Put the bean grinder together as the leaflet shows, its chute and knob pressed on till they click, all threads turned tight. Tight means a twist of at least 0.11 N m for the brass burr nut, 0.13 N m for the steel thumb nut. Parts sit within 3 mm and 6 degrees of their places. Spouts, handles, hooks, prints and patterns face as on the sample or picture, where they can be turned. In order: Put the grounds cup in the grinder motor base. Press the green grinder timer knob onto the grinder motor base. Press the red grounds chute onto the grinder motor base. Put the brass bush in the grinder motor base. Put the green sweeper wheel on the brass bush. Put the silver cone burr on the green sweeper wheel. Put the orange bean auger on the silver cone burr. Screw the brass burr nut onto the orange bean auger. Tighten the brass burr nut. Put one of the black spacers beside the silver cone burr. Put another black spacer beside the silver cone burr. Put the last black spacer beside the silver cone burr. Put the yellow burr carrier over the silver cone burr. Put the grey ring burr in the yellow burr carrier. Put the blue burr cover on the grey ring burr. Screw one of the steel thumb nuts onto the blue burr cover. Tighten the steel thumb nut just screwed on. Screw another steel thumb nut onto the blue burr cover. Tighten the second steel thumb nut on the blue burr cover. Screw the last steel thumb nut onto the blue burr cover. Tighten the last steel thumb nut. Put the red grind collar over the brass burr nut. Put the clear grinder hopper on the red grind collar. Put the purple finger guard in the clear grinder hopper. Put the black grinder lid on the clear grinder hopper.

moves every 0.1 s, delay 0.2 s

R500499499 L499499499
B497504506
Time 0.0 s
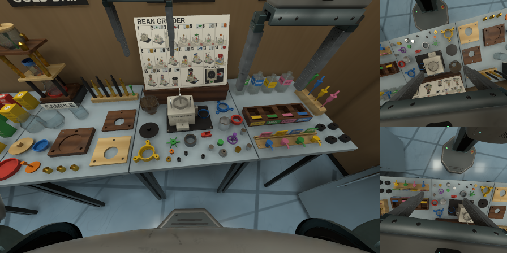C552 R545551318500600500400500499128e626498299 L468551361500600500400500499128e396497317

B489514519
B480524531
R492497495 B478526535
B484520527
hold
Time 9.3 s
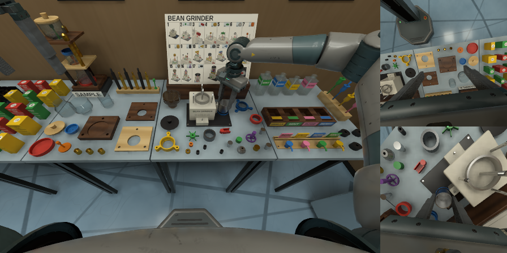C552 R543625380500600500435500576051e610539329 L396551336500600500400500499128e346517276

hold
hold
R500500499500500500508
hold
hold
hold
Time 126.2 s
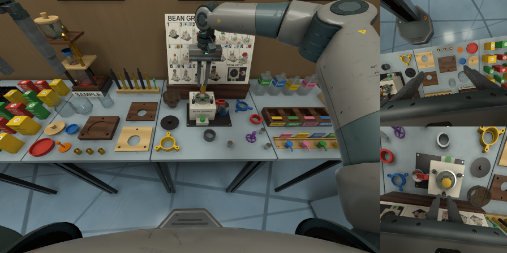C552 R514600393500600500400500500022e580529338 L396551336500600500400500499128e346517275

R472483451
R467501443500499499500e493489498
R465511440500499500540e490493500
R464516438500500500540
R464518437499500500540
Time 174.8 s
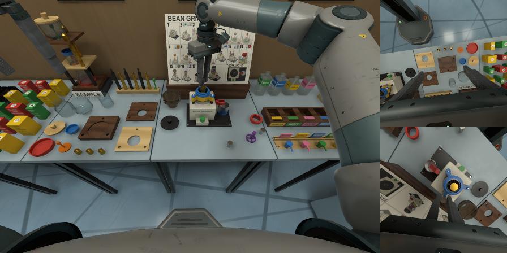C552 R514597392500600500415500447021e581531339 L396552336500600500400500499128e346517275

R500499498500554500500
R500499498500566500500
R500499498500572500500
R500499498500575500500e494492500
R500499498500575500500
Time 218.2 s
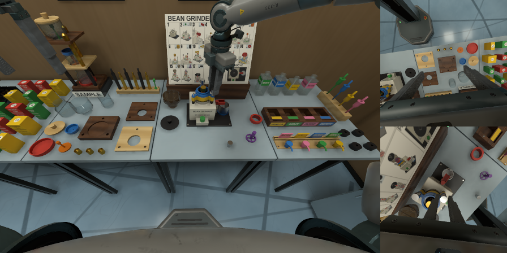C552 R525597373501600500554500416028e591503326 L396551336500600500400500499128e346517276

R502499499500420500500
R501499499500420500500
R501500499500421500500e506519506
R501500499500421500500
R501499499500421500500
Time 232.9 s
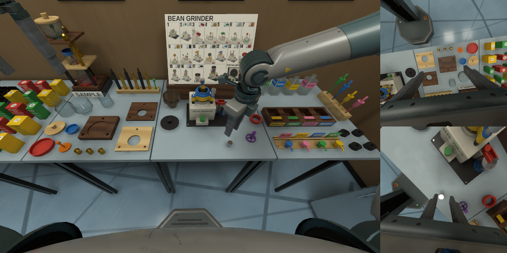C552 R541616331500600501571499570037e619517318 L396551336500600500400500499128e346517276

hold
hold
hold
hold
R500505499
R500512499499500501500
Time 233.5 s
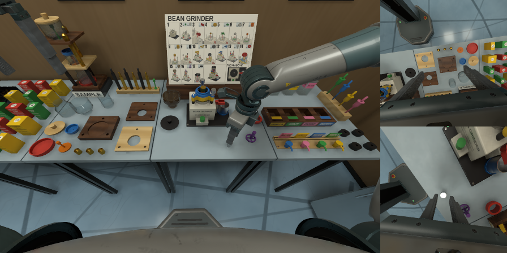C552 R542622328500600500563499577037e620521318 L396551336500600500400500499128e346517276

R500520499
R500525499
R501523499500501500500
R501518498
R501510499
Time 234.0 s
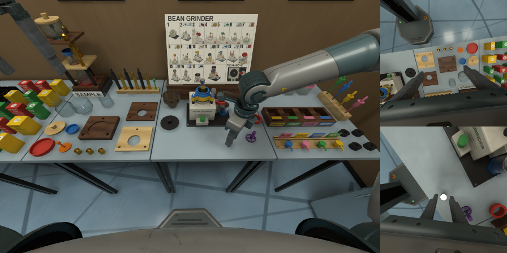C552 R542627328500600499563501577037e620525320 L396551336500600500400500499128e346517276

R500505499
hold
hold
hold
R501499499500500500481
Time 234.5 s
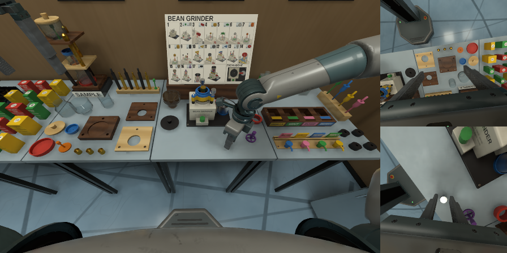C552 R542632328500600500564501577037e619529321 L396551336500600500400500499128e346517276

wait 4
R501499499500500500496
hold
hold
hold
R500492500e499493499
R499483501500499500500e499487497
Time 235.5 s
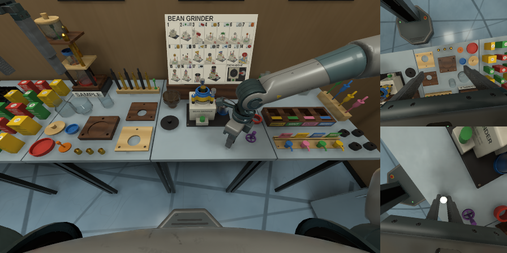C552 R542632328500600499564501577021e619529321 L396551336500600500400500499128e346517276

R494469506500497500500e497477496
R489458512500491500500e492474497
R482455521500475500500e486474501
R477458527500457500500e481480506
R473465530500444501500e477488510
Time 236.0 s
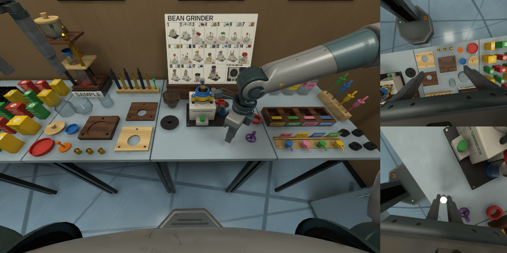C552 R540622330500600499560501580021e618522320 L396551336500600500400500499128e346517276

R472471532500438501500e476495513
R473475531500436501500e476500514
R474478530501435501500e476503514
R475479529501434501500e477504514
R476479528501434501500e476505514
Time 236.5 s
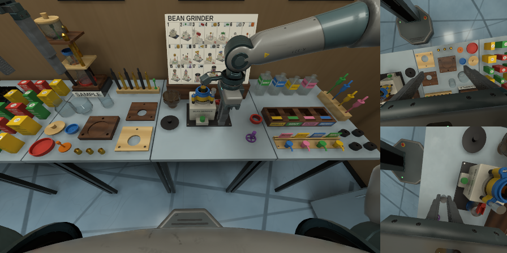C552 R530609343500600499487501599021e610517324 L396551336500600500400500499128e346517276

R476479528501434501500e476507514
R476480528501434500500e475508514
R476480529501434500500e472507514
R475479529501435500500e470507514
R474478530500435501500e468507514
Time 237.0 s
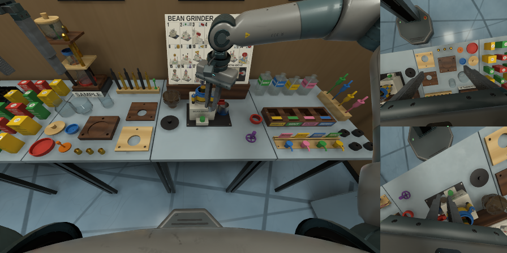C552 R519601355500600499413500550021e601519329 L396551336500600500400500499128e346517276

R473477531500435501500e467507513
R473479531501439501500e465507513
R475483529501446501500e465507512
R480489524501463500500
R485496517501479500500
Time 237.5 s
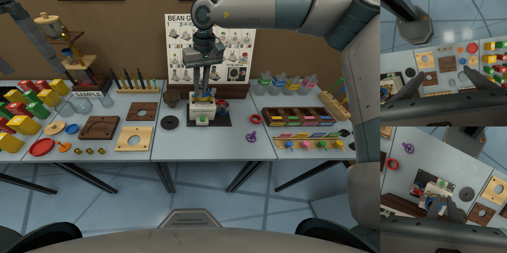C552 R508592369500600499409499458021e586522335 L396551336500600500400500499128e346517276

R492500510
hold
hold
hold
hold
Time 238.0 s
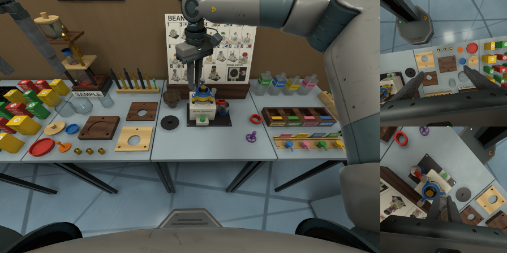C552 R504591374500600499418500442021e581523337 L396551336500600500400500499128e346517276

hold
R501503498
R501506497
R501509497
R501509498
R501509499
R501508499
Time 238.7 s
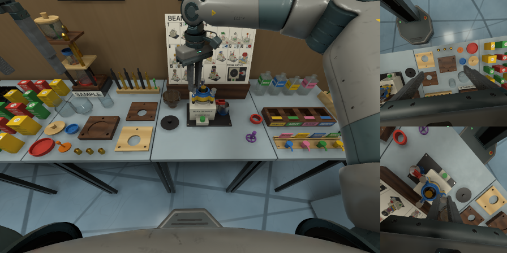C552 R503594373500600499419500442021e581524337 L396551336500600500400500499128e346517276

hold
hold
hold
R501501499500520501504
R501501499500540501500
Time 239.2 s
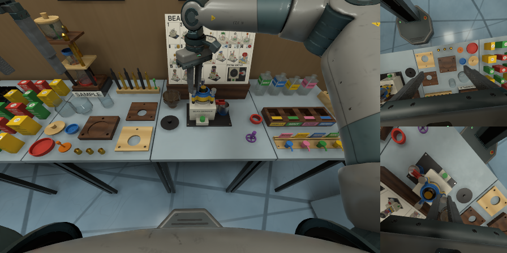C552 R503596373500600500418500442021e581525337 L396551336500600500400500499128e346517276

R501501499500559500500e498491498
R501501499500569500500
R501501499500574500500
R501500499500576500500e495487497
R501500499500577500500
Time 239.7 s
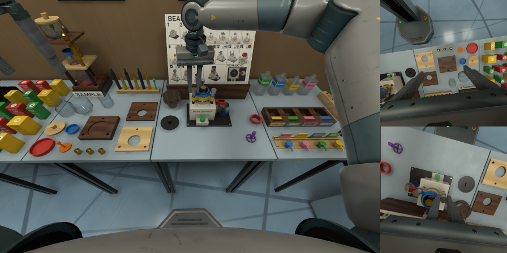C552 R503596373500600500400500501021e581523337 L396552336500600500400500499128e346517276

R501500499500577500500
R501500499500577500500e494485496
R501500499500578500500
R501500499500579500500
R501500499500580500500e491483495
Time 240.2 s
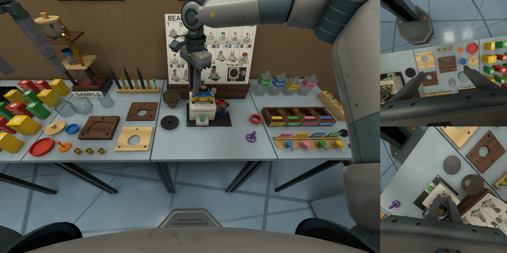C552 R503596373500600500462500593021e579515335 L396551336500600500400500499128e346517276

R501500499500580500500
R501500499499580500500
R501500499499580500500e488481494
R501500498499580500500
R501500498500580500500
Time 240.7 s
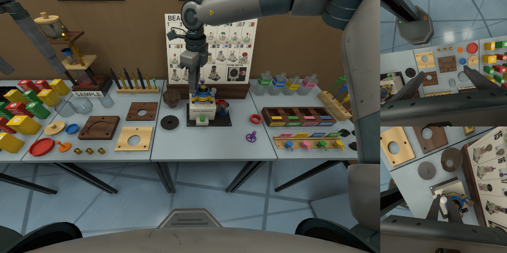C552 R503596374500600500566500575021e576508332 L396551336500600500400500499128e346516276

R501500498500580500500
R501500498500580500500e482479491
R501500498499580500500
R501500498499580500500
R501500498499580500500e476478489
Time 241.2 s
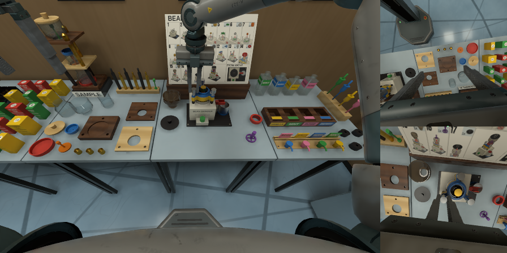C552 R503596373499600500597501474021e570498328 L396551336500600500400500499128e346517276

R501500498499579500500
R501500498499579500500
R501499498500570499500e478486492
R501499498500557499500
R501499498499537499500e492499499
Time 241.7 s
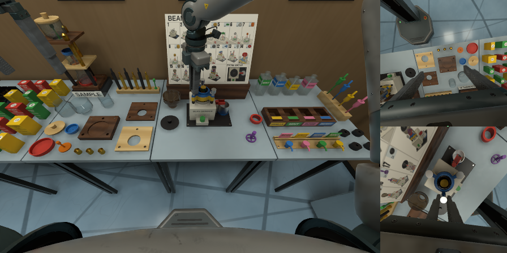C552 R504596374499600500531500405021e563491324 L396551336500600500400500499128e346516276

R501499498499520500500
hold
hold
R501499498500501500500
hold
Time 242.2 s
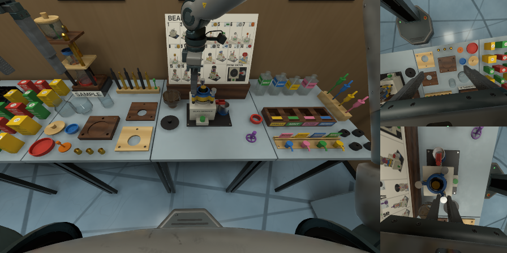C552 R504596373500600500489500401021e560488322 L396551336500600500400500499128e346516276

hold
hold
R501499498500500500510
R501499498500500500507
R501499499
hold
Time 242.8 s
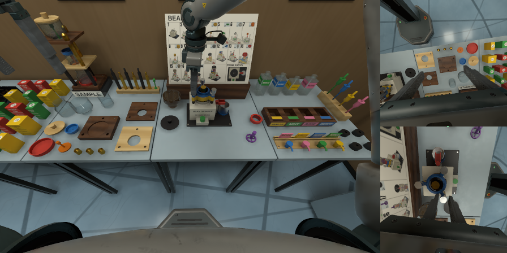C552 R504596373500600500488500401030e560488322 L396551336500600500400500499128e346516276

R501500500500494500500e505509507
R500500499500477500500e517520514
R501499499500459500500e529532520
R502499499500442500500
R502499500500433501500
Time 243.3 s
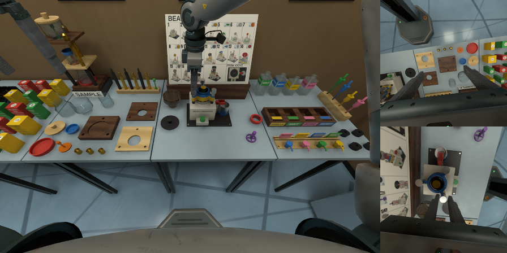C552 R503596373500600500501500400028e562490324 L396551336500600500400500499128e347517276

R501499500500428501500
R500499499500426500500
R501499499501426500500
R501500499501426500500
R502500499501426501500
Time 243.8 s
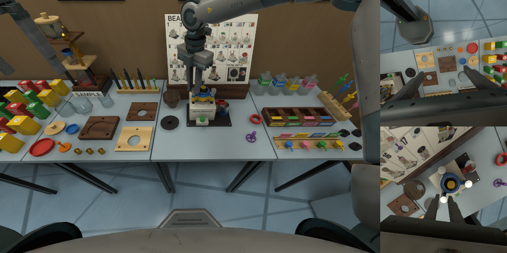C552 R503596373500600500587500451028e573503331 L396551336500600500400500499128e346517276

R502499499500425500500e508521508
R501499499500425500500
R501499499500425500500
R501499499500425500500
R501500499500425501500e505519506
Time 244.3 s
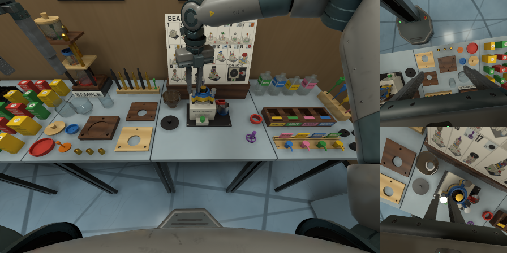C552 R503597373500600500591500541028e577510333 L396551336500600500400500499128e346517276

R501499499500425501500
R501499499500425500500
R501499499501425500500
R501500499501425500500
R501500499500425500500e502516504
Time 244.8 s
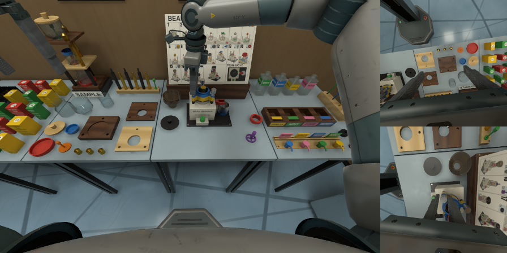C552 R503596373500600500500500600028e580518336 L396551336500600500400500499128e346517276

R501499498500425500500
R501499499500425500500
R501499498500425500500e501513503
R501499499500425500500
R501499499500425500500
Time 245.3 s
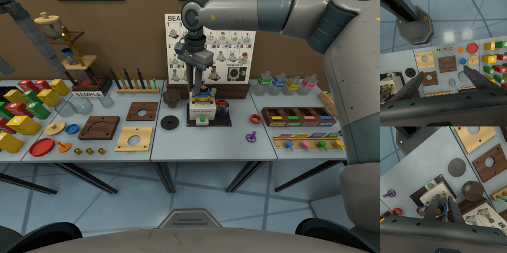C552 R503596373500600500414500551028e581524337 L396551336500600500400500499128e346517276

R501499499500425500500
R501500499500429500500e500510502
R502499499501441500500
R501499499500456500488
R501499499500474500500
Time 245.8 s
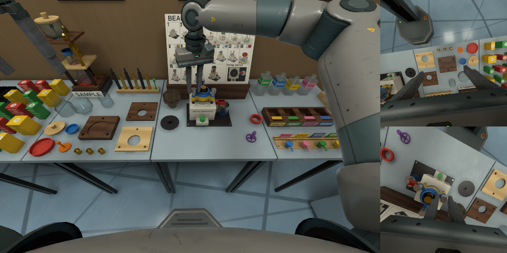C552 R503596373500600500411500455028e581528338 L396551336500600500400500499128e346517276

R501499499500487500500
hold
R501499499500504500493
R501499499500523500504
R501499499500543500500
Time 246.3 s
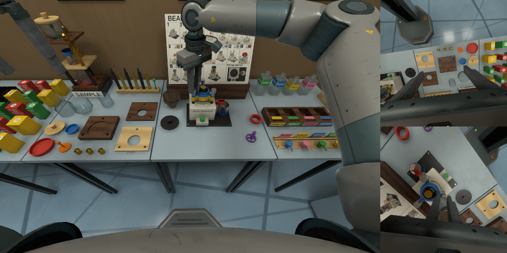C552 R503596373500600500423500437021e581529338 L396551336500600500400500499128e346517276

R501499499500560500500
R501499499500569500500e498491498
R501499499500573500500
R501499499500575500500
R501499499500575500500e496488498
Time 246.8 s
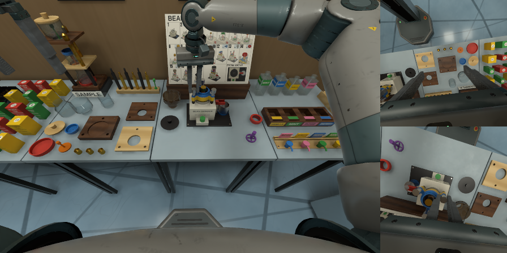C552 R503596373500600500400500497021e581527338 L396551336500600500400500499128e346517276

R501499499500576500500
R501499499500577500500
R501499499500578500500
R501499499500579500500e494486497
R501499499500579500500
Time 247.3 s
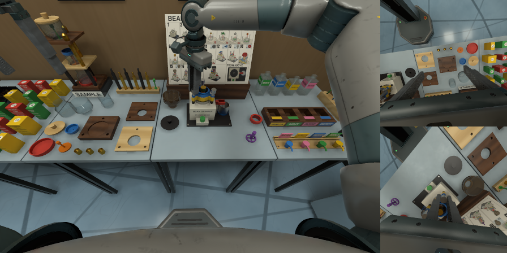C552 R503597373500600500458500591021e580521336 L396551336500600500400500499128e346517276

R501499499500579500500
R501499498500579500500e493484496
R501499498500579500500
R501499498500579500500
R501499498499579501500e491481494
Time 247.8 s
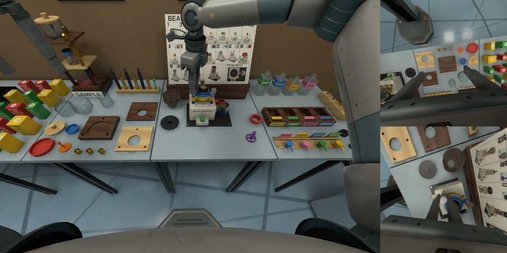C552 R503597373500600500552500585021e579516335 L396551336500600500400500499128e346517276

R501499498499579501500
R501499498500580500500
R501499498500580500500
R501499498499579500500
R501499498499579500500
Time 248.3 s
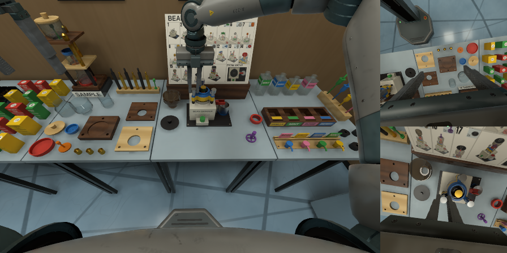C552 R503597373500600500598500481021e575506332 L396551336500600500400500499128e346517276

R501499498499579500500
R500499498500579500500e480478490
R500499498500579500500
R500499498499578500500
R500499498499568500500
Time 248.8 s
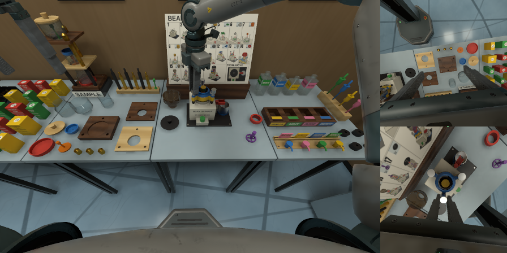C552 R503597373499600500538500407021e571499329 L396551336500600500400500499128e346516276

R500499498499553500500
R500499498500533500500
R500499499500517500500
hold
hold
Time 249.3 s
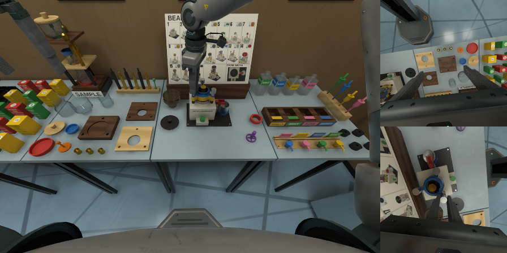C552 R504596373499600500461500408021e564491325 L396551336500600500400500499128e346516276

hold
hold
R500499499500499500510
R500499499500499500507
hold
R501499498500500500500
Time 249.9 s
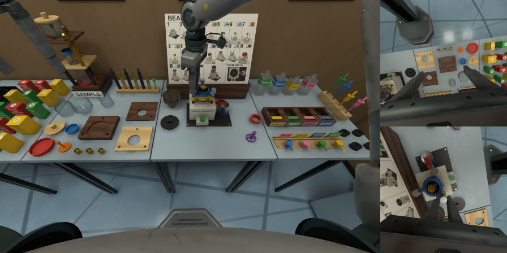C552 R503596373499600500458500409031e563491324 L396551336500600500400500499128e346516276

R502499498500491500500
R502499498500473500500
R502499499500452500500
R502499500500436500500
R501499500500427500500
